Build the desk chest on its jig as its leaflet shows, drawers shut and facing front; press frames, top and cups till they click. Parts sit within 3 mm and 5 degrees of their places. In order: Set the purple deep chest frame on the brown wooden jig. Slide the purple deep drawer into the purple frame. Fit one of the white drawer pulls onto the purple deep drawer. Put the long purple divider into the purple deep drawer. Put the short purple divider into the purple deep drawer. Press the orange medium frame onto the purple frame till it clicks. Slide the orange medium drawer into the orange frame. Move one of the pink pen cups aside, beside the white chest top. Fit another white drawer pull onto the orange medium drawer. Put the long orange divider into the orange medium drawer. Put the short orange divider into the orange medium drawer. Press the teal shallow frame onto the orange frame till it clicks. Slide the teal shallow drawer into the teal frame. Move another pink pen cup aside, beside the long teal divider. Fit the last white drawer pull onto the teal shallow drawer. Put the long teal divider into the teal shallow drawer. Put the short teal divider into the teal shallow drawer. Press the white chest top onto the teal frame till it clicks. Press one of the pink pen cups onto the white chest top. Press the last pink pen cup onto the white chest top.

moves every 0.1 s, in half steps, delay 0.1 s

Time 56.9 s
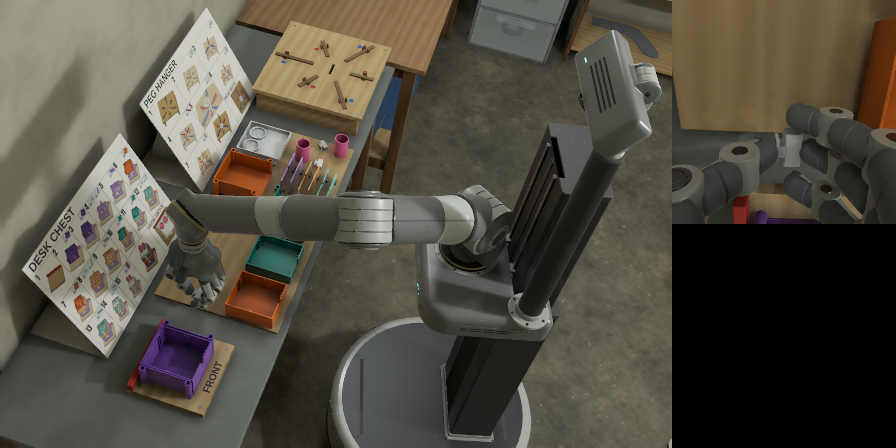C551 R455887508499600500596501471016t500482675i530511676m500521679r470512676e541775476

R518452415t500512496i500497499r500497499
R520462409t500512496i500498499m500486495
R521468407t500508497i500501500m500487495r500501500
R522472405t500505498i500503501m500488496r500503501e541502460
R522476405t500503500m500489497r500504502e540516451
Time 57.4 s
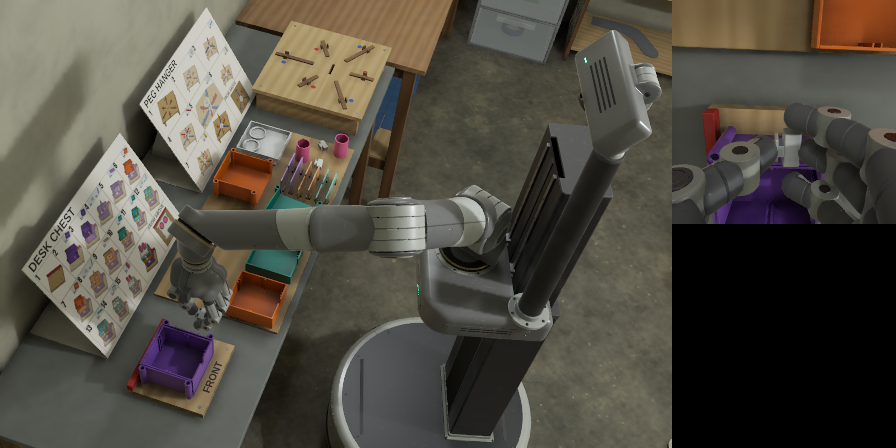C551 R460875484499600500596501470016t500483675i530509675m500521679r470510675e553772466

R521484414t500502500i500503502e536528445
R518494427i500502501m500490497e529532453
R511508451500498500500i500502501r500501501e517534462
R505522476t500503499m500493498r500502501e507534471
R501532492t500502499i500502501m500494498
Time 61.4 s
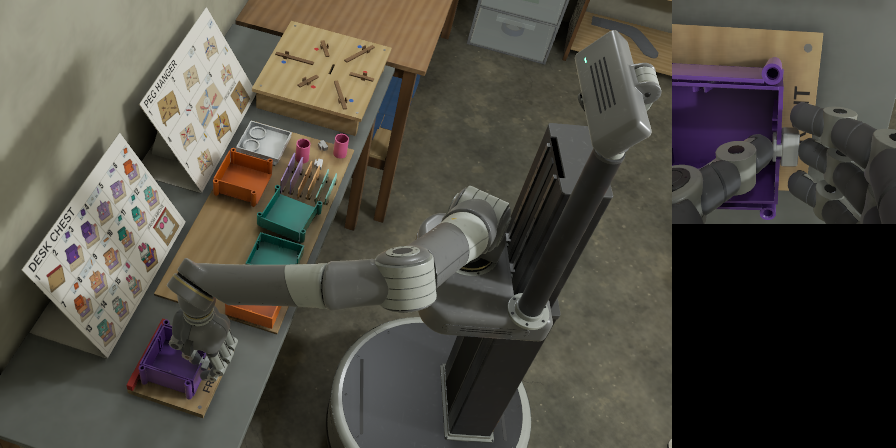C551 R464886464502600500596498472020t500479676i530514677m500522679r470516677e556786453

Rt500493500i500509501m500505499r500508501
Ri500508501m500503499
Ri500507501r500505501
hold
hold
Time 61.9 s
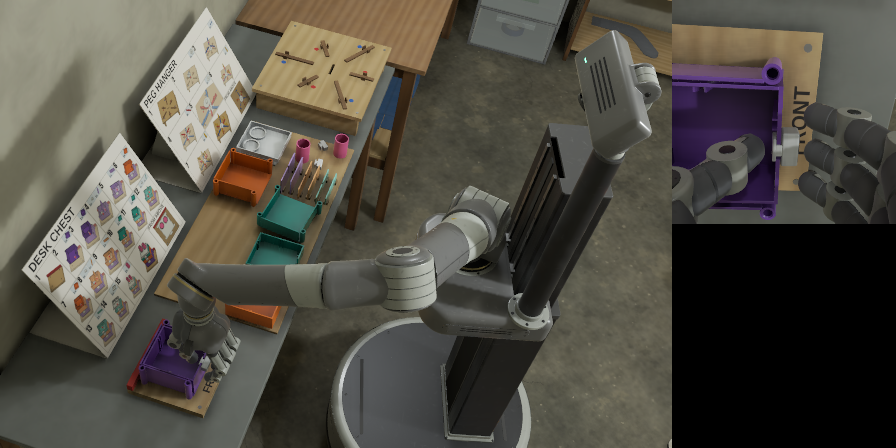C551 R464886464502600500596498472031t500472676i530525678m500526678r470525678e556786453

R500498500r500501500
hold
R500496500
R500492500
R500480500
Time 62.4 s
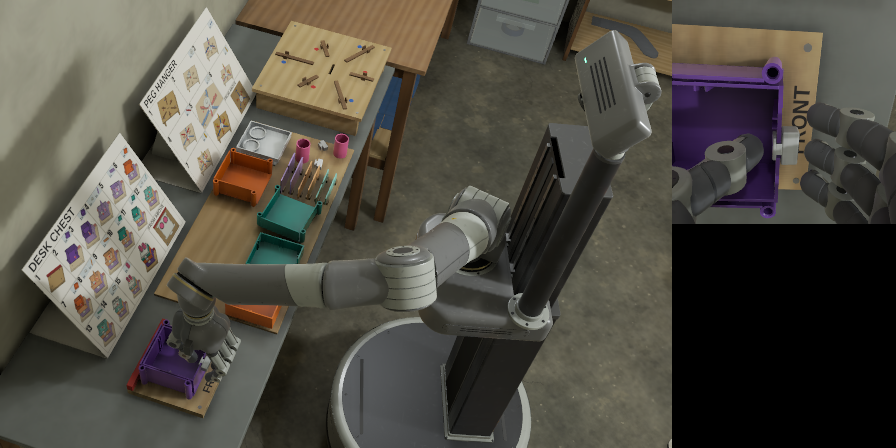C551 R464885464502600500596498472032t500471676i530526678m500526678r470526678e556786454

R499468502
R500464500
R500470500
R500484500
hold
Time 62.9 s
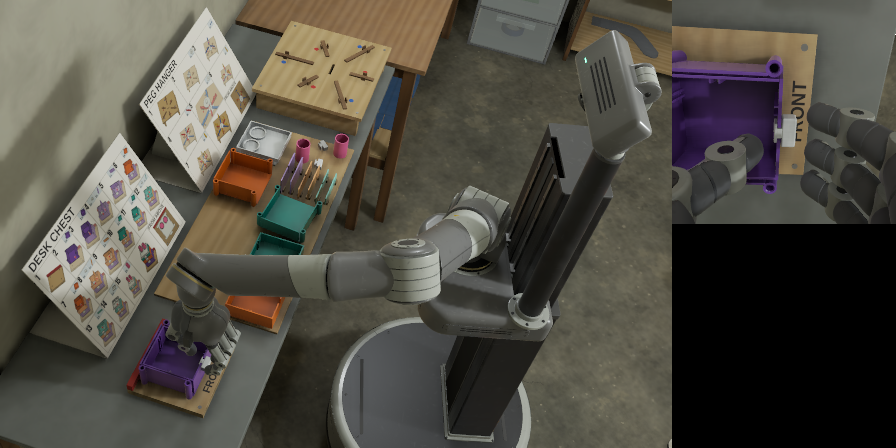C551 R464878464502600500596498472032t500471676i530526678m500526678r470526678e557782455

hold
Ri500501500r500501500
Rt500491503i500514503m500509503r500514503
Rt500470507i500539506m500530506r500539506
Rt500450504i500571495m500549503r500571495
Rt500446497i500573483m500552497r500573483
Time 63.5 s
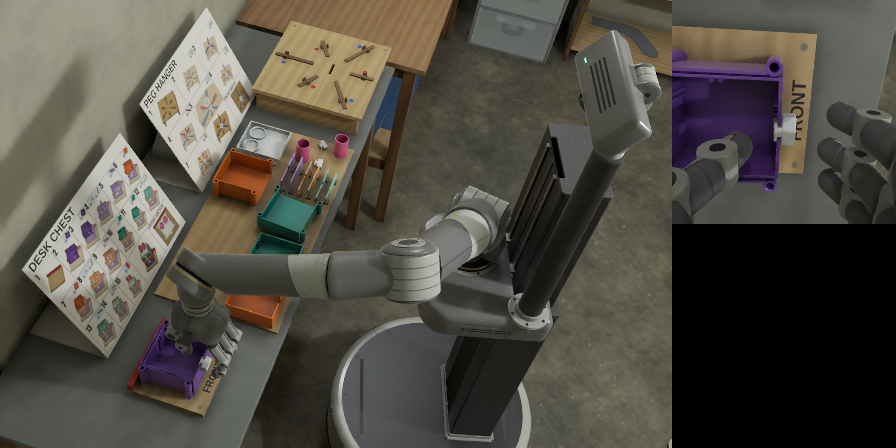C551 R464878464502600500596498472085t500446683i530565684m500555684r470566684e557782455

Ri500549481m500536494r500549481
Rt500478493i500523486r500524486
Ri500514489r500514490
Rt500496498i500512490r500512490
R500498500t500502499i500509493m500496499r500508493
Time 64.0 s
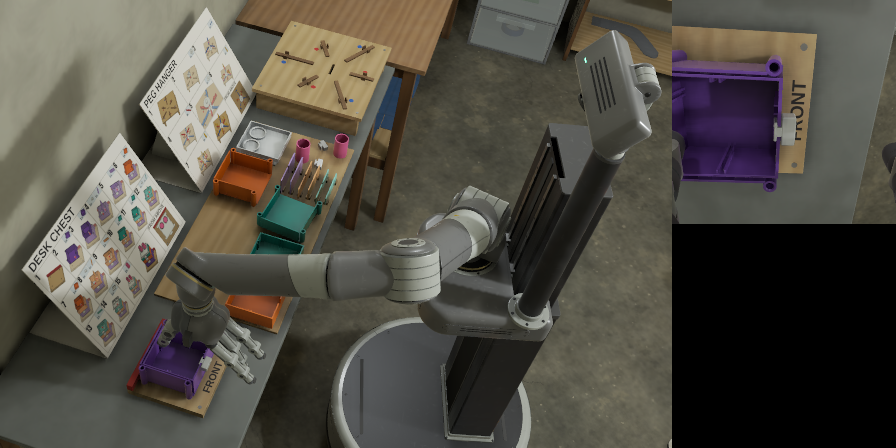C551 R464878464502600500596498472152t500408676i530620660m500590679r470621661e557782455

R500492500t500511500m500488500
R499486502t500511500
R502480505t500510499m500489499
R503474510t500508499m500490499
R503470519t500507499m500489499
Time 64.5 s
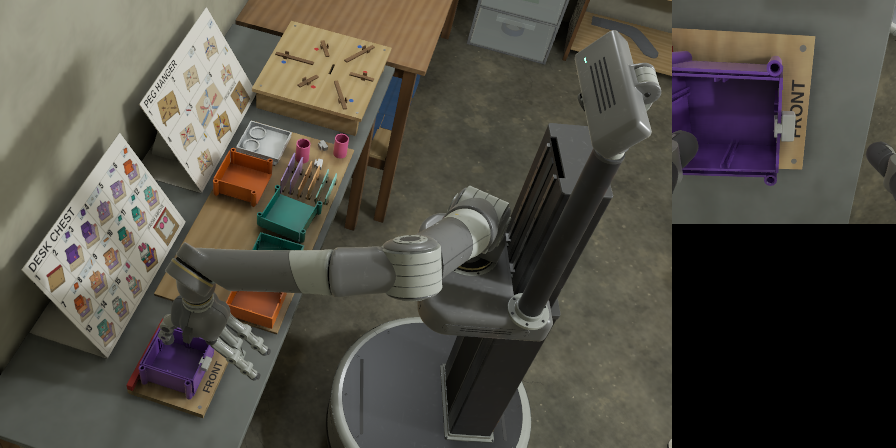C551 R464873465502600500596498472128t500422676i530625657m500573678r470625657e558780456

R506470528t500506500m500488500
R510474540t500507500m500487500
R513478550501500498500t500507500m500487500
R513484559t500508500m500488500
R515490566499500497500t500509499m500487500
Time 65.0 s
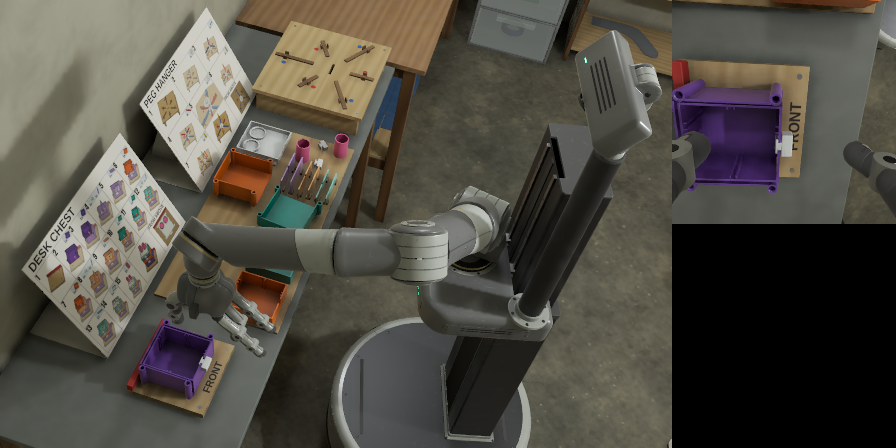C551 R467866477502600500596498472100t500432676i530625657m500554678r470625657e560773460

R516494569t500509500m500488501
R514496570499500497500t500510500m500488500
R514500568t500510500m500488500
R516502569501500498500t500510500m500488500
R515502570t500510500m500488500
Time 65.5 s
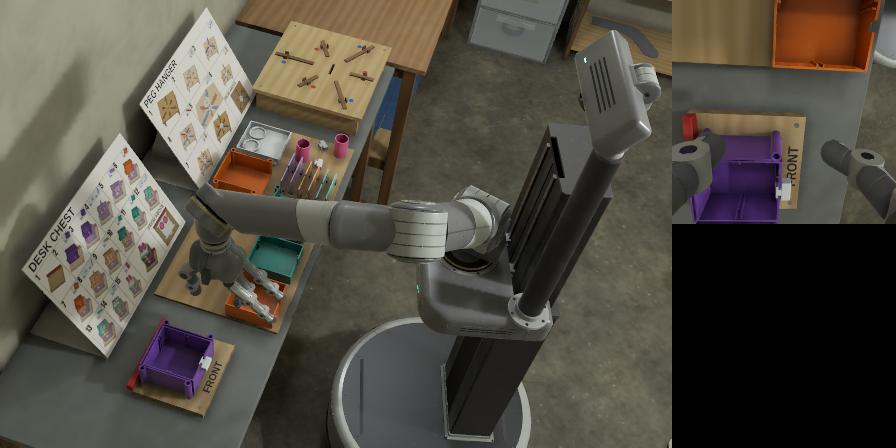C551 R471866496504600498596496472068t500445676i530625657m500536678r470625657e558767467

R514504568501500498500t500512500m500488500
R516504569t500512500m500488500
R516504569501500496500t500512500m500488500
R516502569t500512500m500495500
R514502568499500497500t500512500m500495500
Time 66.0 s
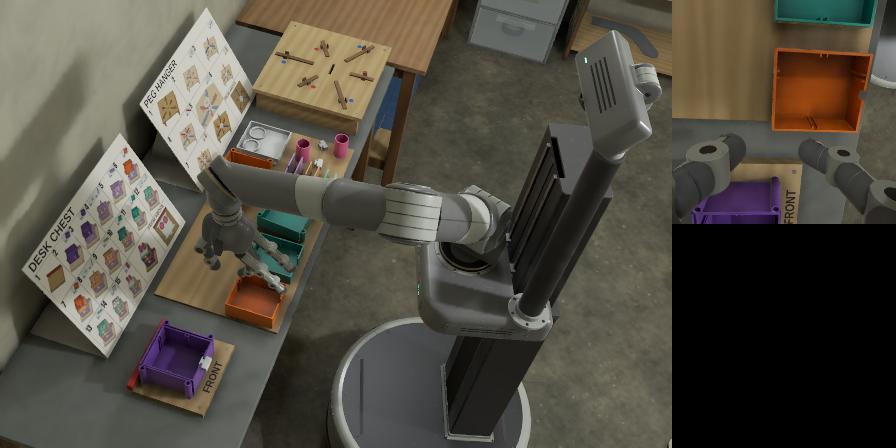C551 R476867516506600499596494472035t500461676i530625657m500519678r470625657e554764474

R514502568t500512500
R515504570t500513500
R516504569501502498500t500513500
R516504569t500504499i500499501m500493498r500499501
R514504568501500498500t500512495i500494505m500478490r500495505
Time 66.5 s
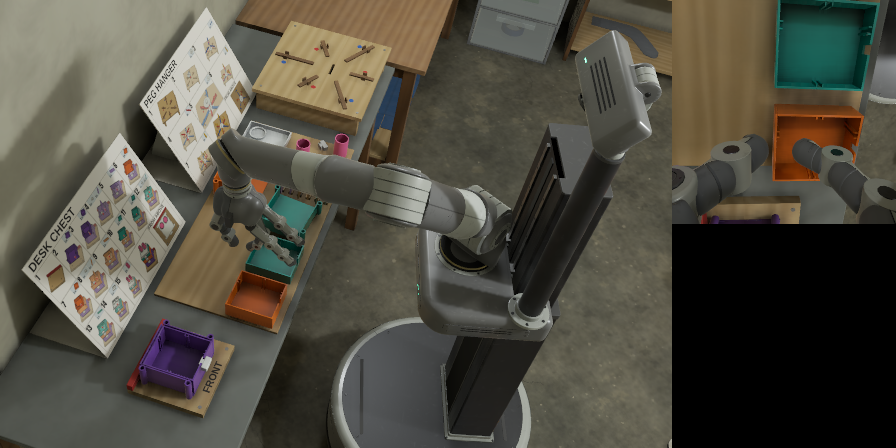C551 R480868535508600498596492472015t500478676i530625657m500515678r470624657e549762482

R514502568t500504499i500500501m500496498r500500501
R514502568t500512496i500496503m500488494r500496503
R516504569499500497500t500499502i500503497m500513505r500502498
R516504569r500504497
R516504569r500505496
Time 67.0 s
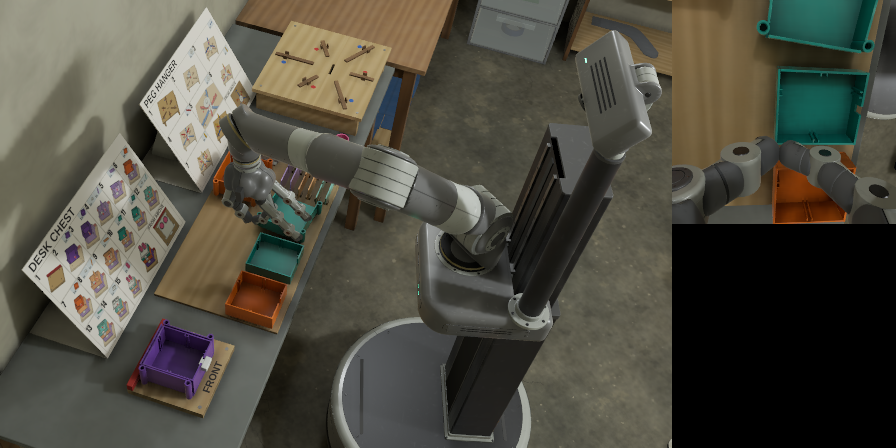C551 R484869554510599497596490472006t500483675i530623658m500512676r470621660e543762492

R516502569501500498500r500504496
R514502568
R514504568r500501499
R516504569501500498500
R516502569
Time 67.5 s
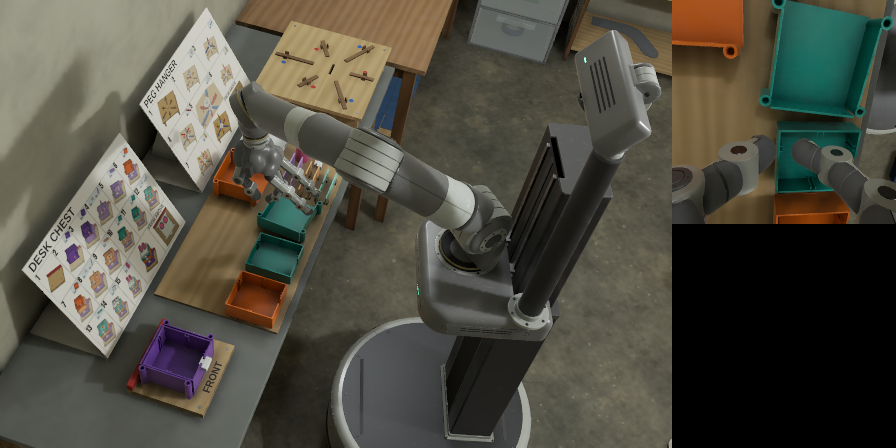C551 R489870573511599497595488472011t500482676i530624657m500516678r470625657e537763503

R514504568
R516504569500500500500
R516502569499500497500
R514504568
R514504568
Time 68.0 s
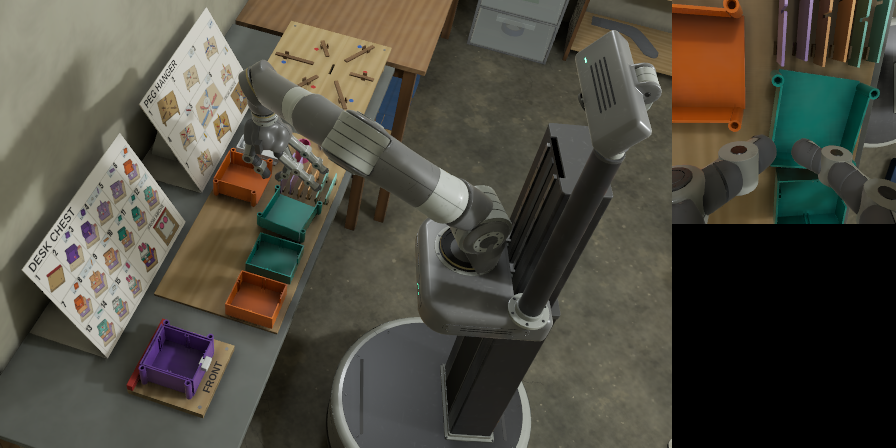C551 R493871593513599496595486473012t500482676i530624657m500516678r470625657e531766516

R516504569
R516504569501502498500
R514506568
R515508566500500500500
R515510560
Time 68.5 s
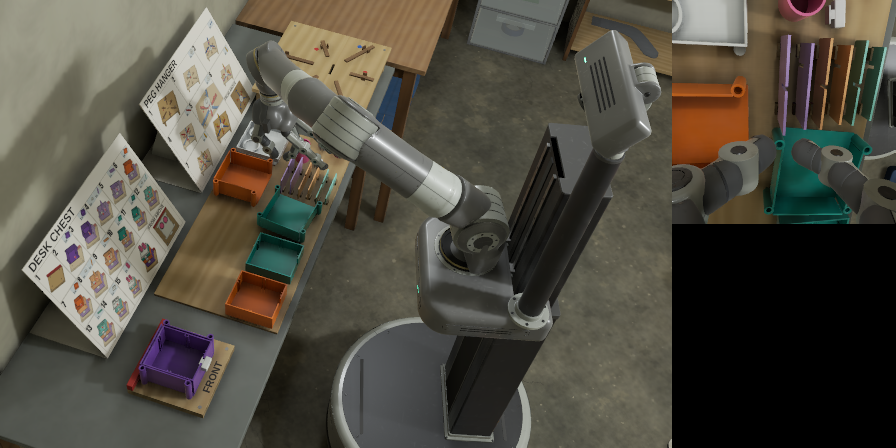C551 R497873612514599496595485472012t500482676i530624657m500516678r470625657e527771531

R512512552500500500500
R508516540
R506516528
R504516517
R502520507
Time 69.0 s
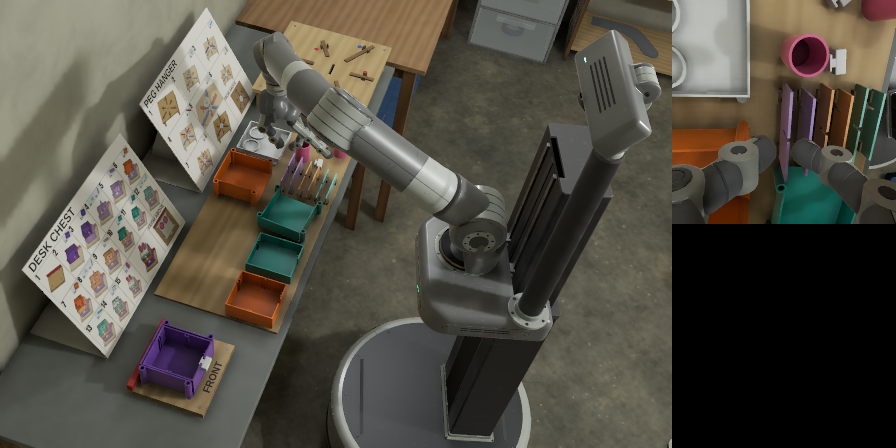C551 R500877622515599495595485472012t500482676i530624657m500516678r470625657e525775539

R499524502
R500526500
R501522498
R502516501
hold
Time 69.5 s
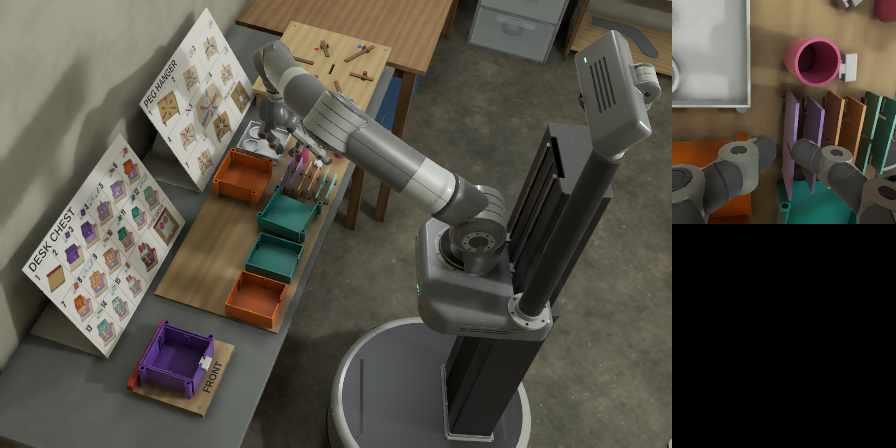C551 R500883622515599495595485472012t500482676i530624657m500516678r470625657e523778540

R500502500
hold
hold
R510506497501500498500
R517514496
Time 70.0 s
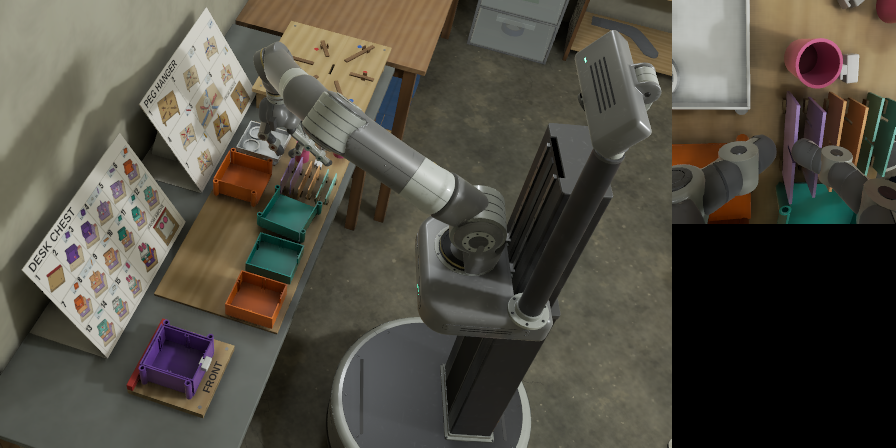C551 R501884622515599496595484472012t500482676i530624657m500516678r470625657e523778539

R512522496
R503526499
R493522502
R489514502
R490512503
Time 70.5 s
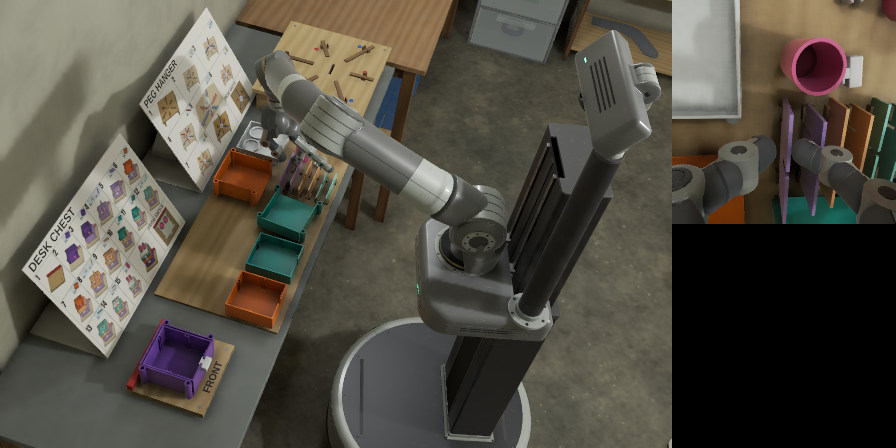C551 R501890622515599496595484472012t500482676i530624657m500516678r470625657e521781540

R495512502
R497508501
hold
R500500500
hold
Rt500503500m500496500
Rt500504500m500500501
